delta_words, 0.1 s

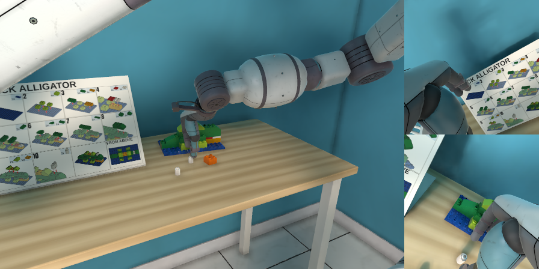R -32 403 909, -2 100 6, -30 -6 95, 29, tips 22 24 153, 22 92 154, 9 54 93. L -412 65 672, 0 100 0, 53 0 -85, 119, tips 21 14 152, 30 -130 154, 6 -130 154. Base. Camera 1199, 0 37 93, 100 -1 0

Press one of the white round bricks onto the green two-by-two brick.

R left 1 down 4 tipaway 0 close 10t500508501i501492501m500500499 L down 1 B500500500
